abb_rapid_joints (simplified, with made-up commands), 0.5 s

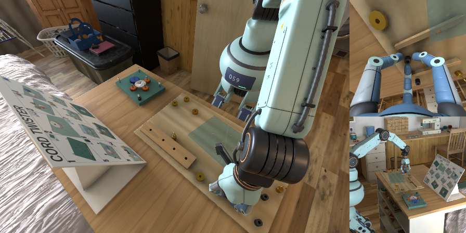R joints -20 52 71 -4 49 -102, 566 214 826, 1 0 -100, -56 83 0, 25, tips 0 -21 146, 18 10 147, -18 10 147. Torso joints 270. Base. Camera 741 173 1306, -47 -42 -78, -64 76 -2
MoveAbsJ [-19.8,51.6,71.2,-3.7,49.1,-102.2], v10, fine, tool0;
g_MoveTo 25.3;
Set_thumb [0.0,-20.6,146.2];
Set_index [17.9,10.1,146.8];
Set_middle [-17.9,10.4,147.0];
Set_torso [269.9];
Set_base [0.0,0.0,0.0];

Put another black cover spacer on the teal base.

MoveAbsJ [-19.8,51.9,71.2,-3.7,48.8,-102.3], v10, fine, tool0;
g_MoveTo 15.0;
Set_thumb [0.0,-16.6,147.2];
Set_index [12.8,7.1,146.8];
Set_middle [-12.9,7.4,147.0];
